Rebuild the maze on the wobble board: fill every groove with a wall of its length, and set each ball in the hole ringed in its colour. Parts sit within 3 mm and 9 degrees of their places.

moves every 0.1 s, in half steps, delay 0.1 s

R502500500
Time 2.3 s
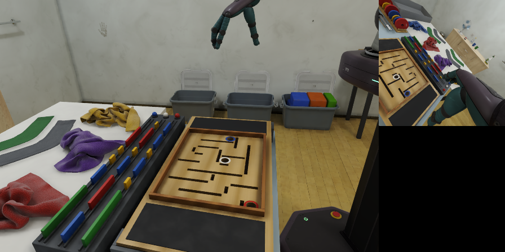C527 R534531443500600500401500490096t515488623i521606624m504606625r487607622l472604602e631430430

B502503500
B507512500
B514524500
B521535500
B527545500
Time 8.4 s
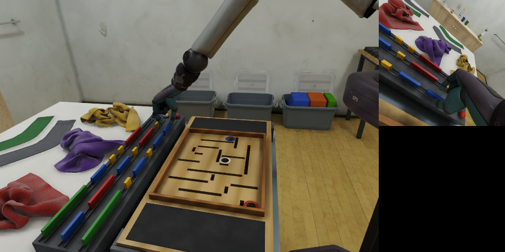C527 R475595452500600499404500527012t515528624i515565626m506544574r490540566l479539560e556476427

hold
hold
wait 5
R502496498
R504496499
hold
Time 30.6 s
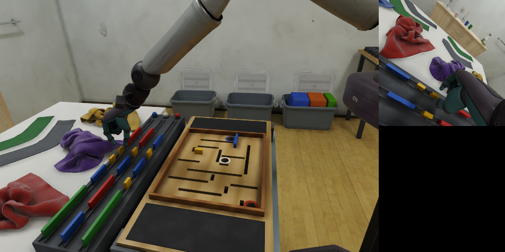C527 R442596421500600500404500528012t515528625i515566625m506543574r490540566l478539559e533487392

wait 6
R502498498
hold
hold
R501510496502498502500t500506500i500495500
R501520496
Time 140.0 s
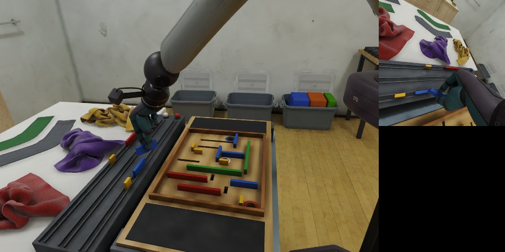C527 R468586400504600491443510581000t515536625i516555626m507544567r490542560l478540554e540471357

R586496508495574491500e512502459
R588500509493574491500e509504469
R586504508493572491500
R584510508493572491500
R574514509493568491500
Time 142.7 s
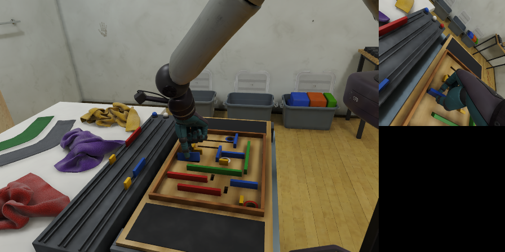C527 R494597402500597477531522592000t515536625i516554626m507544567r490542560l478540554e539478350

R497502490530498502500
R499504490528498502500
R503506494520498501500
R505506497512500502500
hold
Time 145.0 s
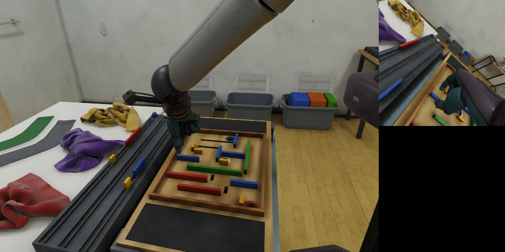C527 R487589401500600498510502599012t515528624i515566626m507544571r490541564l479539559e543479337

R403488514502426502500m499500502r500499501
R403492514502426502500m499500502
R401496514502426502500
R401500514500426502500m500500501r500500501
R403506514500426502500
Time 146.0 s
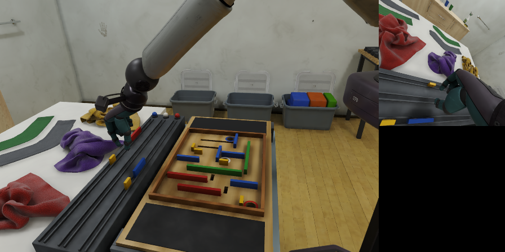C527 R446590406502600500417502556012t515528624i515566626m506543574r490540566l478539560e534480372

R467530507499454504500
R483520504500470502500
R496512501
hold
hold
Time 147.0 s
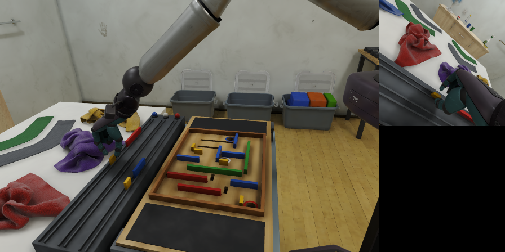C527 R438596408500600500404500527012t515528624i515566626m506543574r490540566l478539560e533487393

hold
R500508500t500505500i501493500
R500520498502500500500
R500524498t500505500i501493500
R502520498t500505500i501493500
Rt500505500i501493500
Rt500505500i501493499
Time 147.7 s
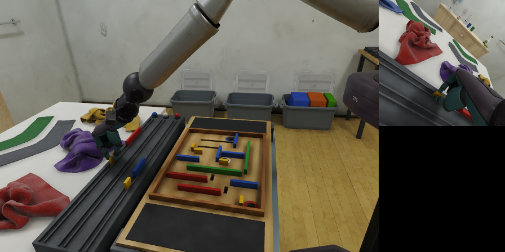C527 R438600408500600500404500527000t515535625i516557626m506543574r490540566l478539560e532490392

R502500500t500502499i500495498
Rt500505498i500493497m500500498r500500498l501500498
Ri501494498m500500497r500500497l501500497
Rm500500497r500500497
Rm500500497r500500497l500500497
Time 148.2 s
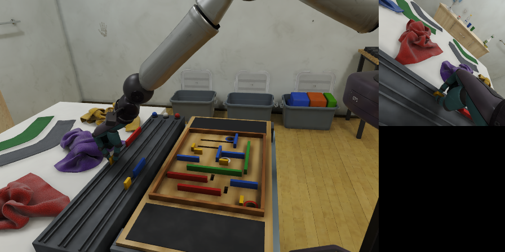C527 R438600408500600500404500527000t515535624i516555626m506543572r490540564l479539558e531490392

hold
Rm500500497r500501498l500501498
hold
hold
R502486500
R504470499
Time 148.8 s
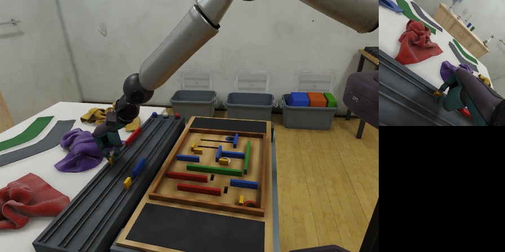C527 R438600408500600500404500527000t515535624i517555626m506543568r490541561l479540555e531490392

R517454492500500498500
R539446481503500496500
R570448464505500495500
R598454450507502495500
R618464438507502495500
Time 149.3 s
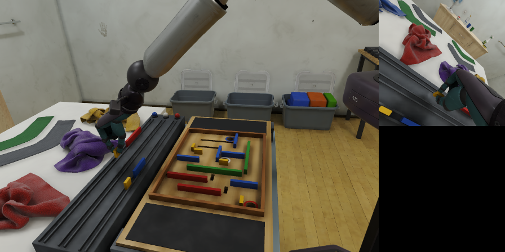C527 R445591404502600502404501527000t515535624i517555626m506543568r490541561l479540555e535480388

R627472435507502493500
R628480436507502493500
R628486436507502491500
R630492436507502493500
R631494434507502493500
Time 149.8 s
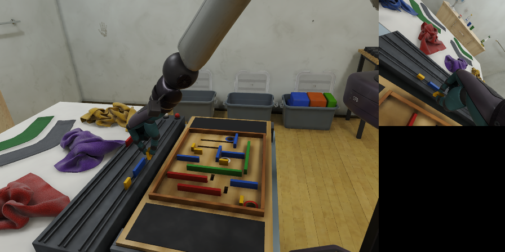C527 R471586390506600507404504528000t515535624i517555626m506543568r490541561l479540555e544464366

R631498434507502493500
R628500436507502491500
R628506436507502491500
R626508437507502493500t502505499r500500499
R613512446507502493500
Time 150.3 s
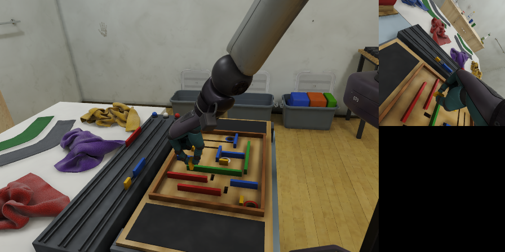C527 R499586376511599512405507530000t515535624i517555626m506543568r490541561l479540555e557458341

R593514455507502493500
R563516471
R537516483
R517510494
hold
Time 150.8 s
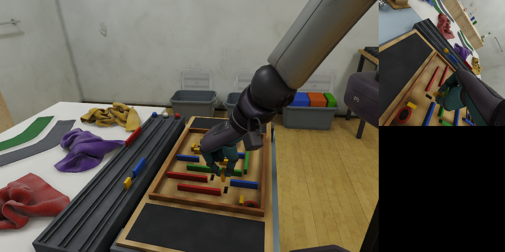C527 R514589369515598515406509531000t516535625i517555626m506543568r490541560l479540554e568461325

hold
hold
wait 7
R504518501500502498500
R505534497
R505540497501502496500
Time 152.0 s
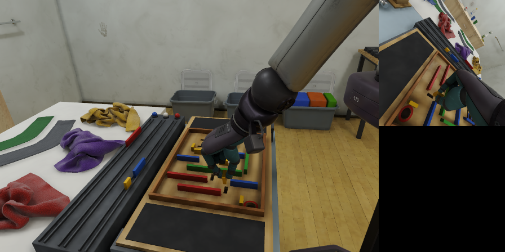C527 R515591368516598515406510532000t516535625i517555626m506543568r490541560l479540554e568461324

R502530498
R498516502498500500500
R495508503496500501500
R495502503492500503500
R499500504487500506500e482490526
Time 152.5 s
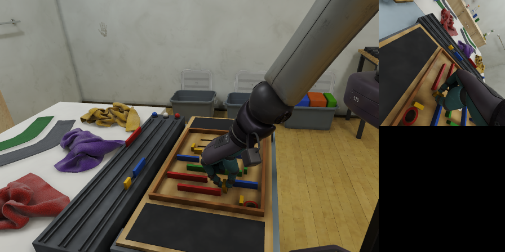C527 R515597368517598514406511532000t516535625i517554626m506543568r490541560l479540554e564466323

R505500505477500517500
R509504507470498526500
R513506508473498531500
R513506508482500526500
R510506503496500516500
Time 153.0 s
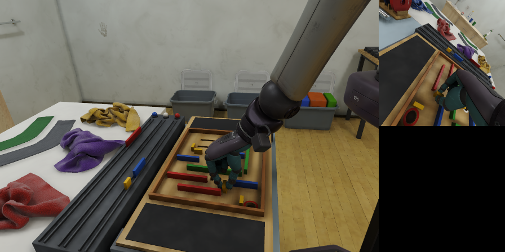C527 R515597368503600499405503530000t516535625i517554626m506543568r490541560l479540554e558465330

R506506503505500507500
R502504502508500501500
R502502502
hold
hold
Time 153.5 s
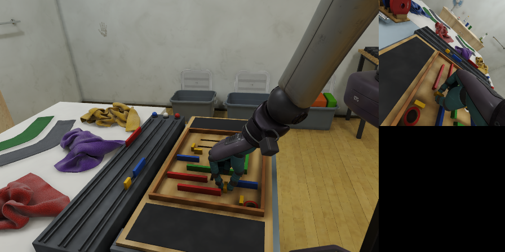C527 R516598368498600501405498530000t516535625i517554626m506543568r490541560l479540554e558469325

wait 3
R502498502t500503499i500497499
R502496502t501500500i500499500
R502494502t500498500i500502500
R502492502t500496500i500504500
R502482502t500490500i499513499m500500502r500500502l500500501
R500470502t500493500i499511499r500499503l500500502
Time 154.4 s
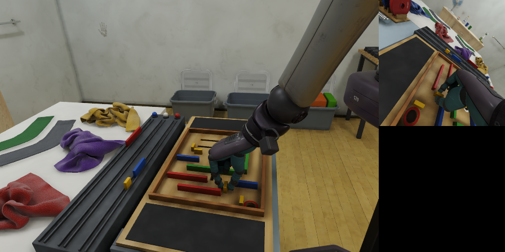C527 R516598368498600501405498530001t516533625i516556626m506543568r490541560l479540554e559469325

R487458504t500498500i499506500m500500502l500500503
R469452508i499501500m500500502r500499503l500500502
R435456515500498500500m500500502r500500502l500500502
R408462519m500500502r500500502
R388472522t499500500m500500502
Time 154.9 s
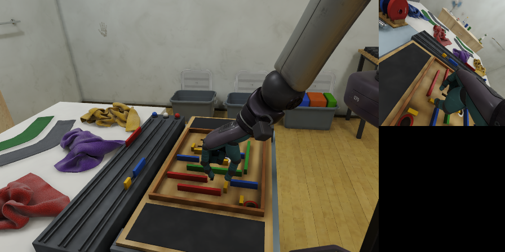C527 R511590369498600501405498530012t516528625i515566626m506543571r490540564l478540558e562461331

R381480525498498498500m500500502r500500501l501500501
R379488525m500500502
R379494527l500499501
R379502525500498500500l500499501
R379508523
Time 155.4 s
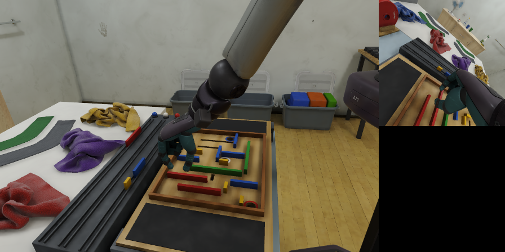C527 R486586374500600500404500529012t515528625i515566625m506543573r490540566l479540559e553460346

R381518523500498500500
R387524524
R404534521498498500500
R427538516
R454534510
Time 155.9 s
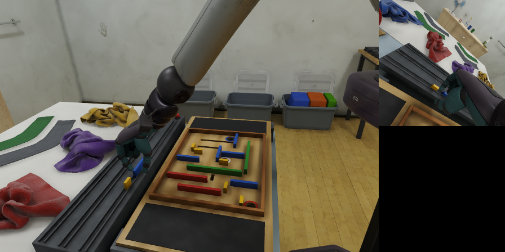C527 R462590378501600500404500528012t515528625i515566625m506543574r490540566l479539560e541469360

R479526505500498502500
R494514501
hold
hold
hold
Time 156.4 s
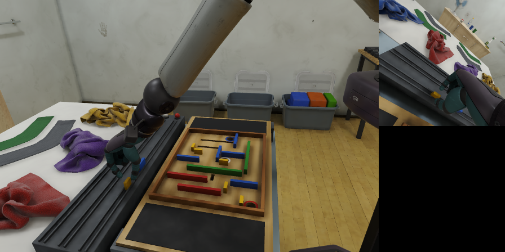C527 R455596380500600500404500526012t515528625i515566625m506543574r490540566l479539560e537475363

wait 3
R500510500500502500500t500506500i500495500
R498522500
R498526500t500506500i500494500
R500520500t500506500i501494500
R502510500t500505500i501494500
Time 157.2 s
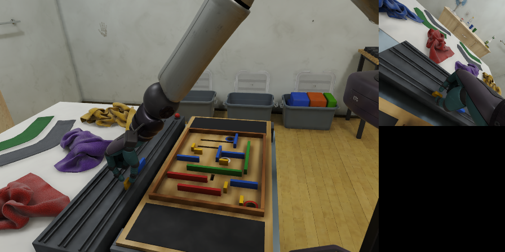C527 R455599379500600500404500527004t515533625i515561626m506543574r490540566l479539560e536478362

Rt500506500i501494500
Rt500502499i500497499
Rt501506498i501494498m500500499r500500499l500500499
Rm500500497r500500497l501500497
Rt501507498i501494498
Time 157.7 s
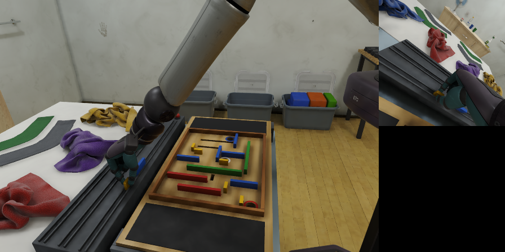C527 R455600379500600500404500527000t515537625i516556626m506543574r490540566l478539560e535479361

Rm500500497r500500497l501500497
hold
Rm500500497r500501498l500501498
hold
hold
R502486502m500501499r499501499
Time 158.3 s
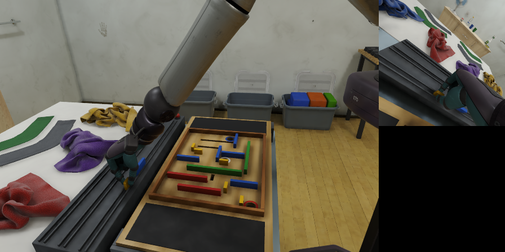C527 R455600379500600500404500527000t515537625i516556626m506543568r490540561l479540555e535479361

R504470503
R514454502502500498500
R530444500505500497500
R561444501507502495500
R589448503507502493500
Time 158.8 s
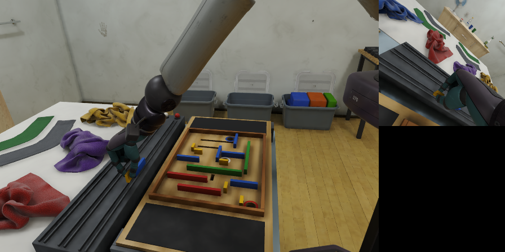C527 R458593379501600501404501527000t515537625i516556626m506544567r490541560l479540555e538474362

R611460502509502491500
R621472503510502489500
R625484504510502489500
R627492504510504489500
R627500504509504491500
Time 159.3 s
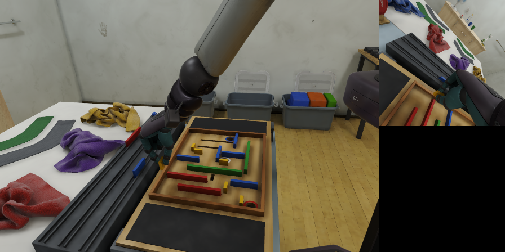C527 R481586380507599508404505529000t515537625i516556626m506544567r490541560l479540555e549461351

R625506504509502491500
R609512504509502491500
R591516503509502491500
R560518503507502493500
R536516503
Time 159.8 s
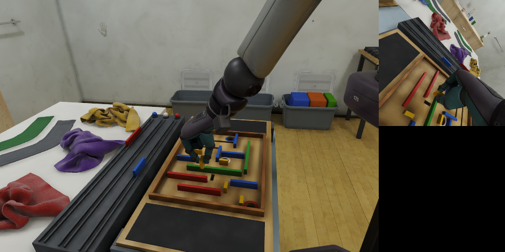C527 R505588380513598514405508531000t515537625i516556626m506544567r490541560l479540555e558459338

R516510502
R506504503500500498500
hold
hold
hold
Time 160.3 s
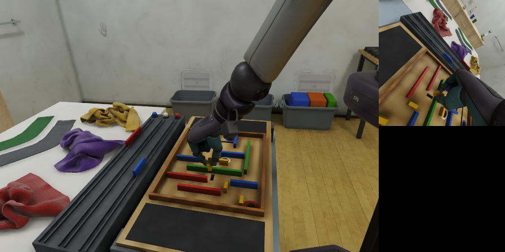C527 R507590381515598515406510532000t515537625i516556626m506544567r490541560l479540555e559461335

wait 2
R507518497
R511534494500500498500
R511540492
R507530497e486530482
R500518500498500500500e489518494
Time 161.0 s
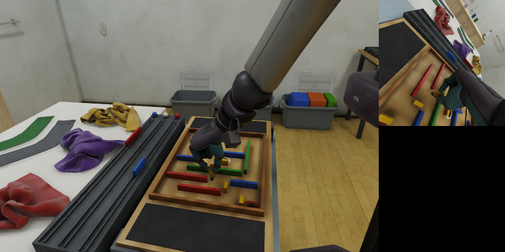C527 R509595379516597516406511532000t515537625i516556626m506544567r490541560l479540555e557464333

R495508503496500501500e489508506
R493502503492500503500
R497500504487500506500
R505502505478500515500
R511502508470500524500
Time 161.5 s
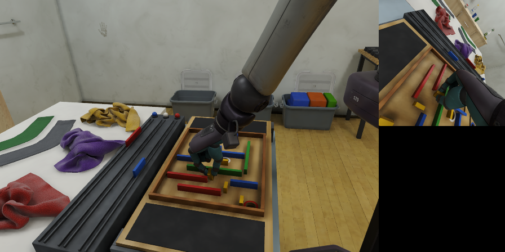C527 R508597379515598511406511531000t515537625i516556626m506544567r490541560l479540555e554466334

R513506508472500528500
R513506508482500528500
R510508503495500518500
R506506501507500507500
hold
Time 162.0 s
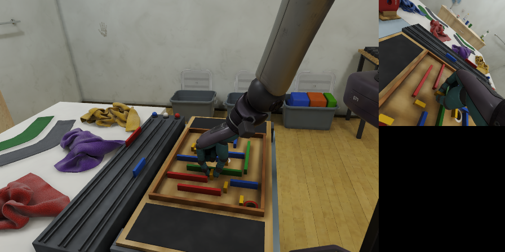C527 R509598380498600497405499530000t515537625i516556626m506544567r490541560l479540555e549468340

hold
hold
hold
hold
hold
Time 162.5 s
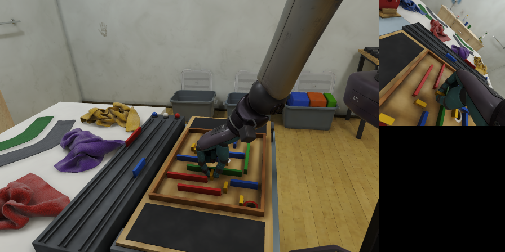C527 R509598380498600500405498530000t515538625i516556626m506544567r490541560l479540555e550470336

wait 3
Rt501504499i500496499
R502498502t500501500i500499500
R502496502t500498500i500502500
R502492502t500496500i500503500
R502482502t500492499i499508499m500500501r500500501l500500501
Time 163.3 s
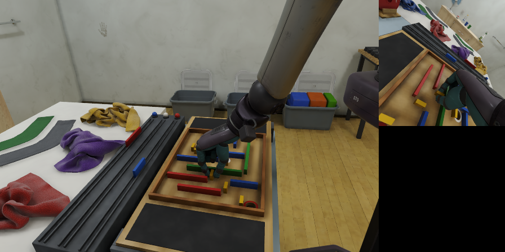C527 R509598380498600500405498530000t514536625i516558626m506544567r490541560l479540555e550469336

R500470502t500492500i499508500m500499503r500500502l500500502
R487456506m500498504l500499503
R468450512500498500500i500502500m500499504r500500502l501499503
R438452523t501500500r500500502
R411460532m500500502r500500502l500500502
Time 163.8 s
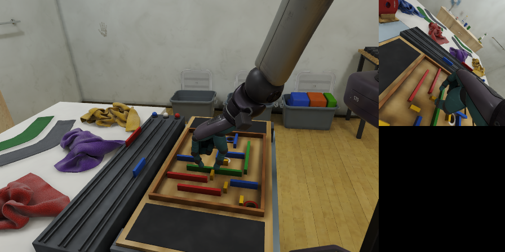C527 R506591381498600501405498530012t514528625i515566626m507543572r490541563l479539558e554463340

R389472539500498498500m500501502r500500502l500500501
R381482541
R379492543
R381502541498498500500r500499501
R381514541
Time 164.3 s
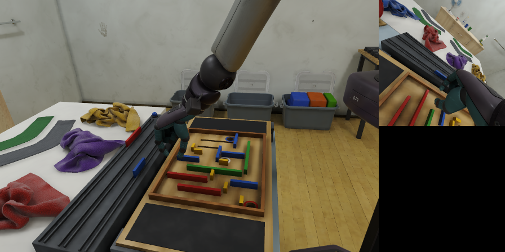C527 R483587388500600501404499529012t515528625i515566625m507544574r490541565l478539559e549459356

R387524540
R404534535500498500500
R428540524
R458538514
R479528507500498502500
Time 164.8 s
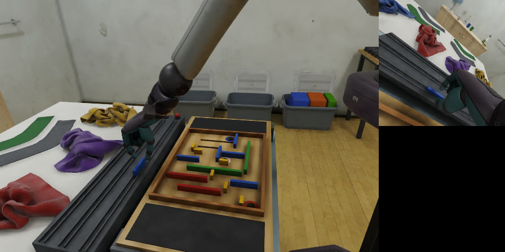C527 R462593396501600500404501527012t515528625i515566625m507544574r490540566l478539559e540469375

R493514503
hold
R502500500
hold
hold
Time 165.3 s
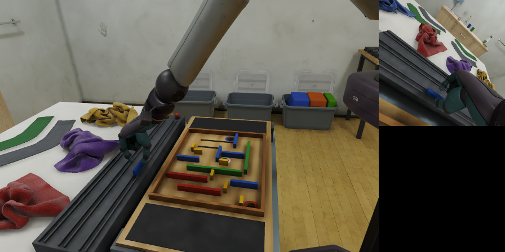C527 R460596396500600500404500527012t515528625i515566625m507544574r490540566l478539559e537473376

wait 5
R502498498
hold
hold
hold
R502510502t500506500i500495500
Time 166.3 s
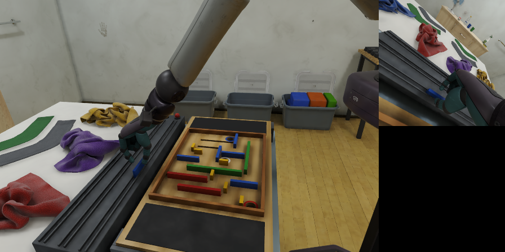C527 R460596396500600500404500527012t515528625i515566625m507544574r490540566l478539559e537473376

R502522502
R502526500t500506500i500495500
R500520500t500505500i501495500
R500510500t500505500i501495500
Rt500505500i501494500
